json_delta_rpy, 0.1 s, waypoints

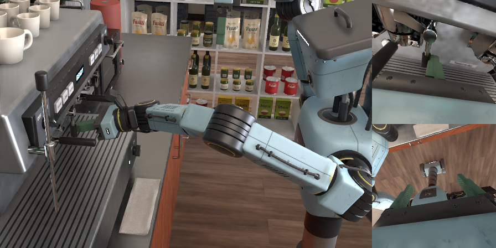R 341 -106 1533, 0 0 -100, 0 -100 0, 110. L 714 39 1292, 97 0 -26, -1 -100 0, 0. Camera 353 1144 1909, 5 -88 -47, -100 -8 4

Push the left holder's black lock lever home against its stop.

{"right": {"position": {"x": -0.7, "y": 0.5, "z": 0.2}}, "left": {"position": {"x": -12.9, "y": -8.0, "z": 2.6}}}
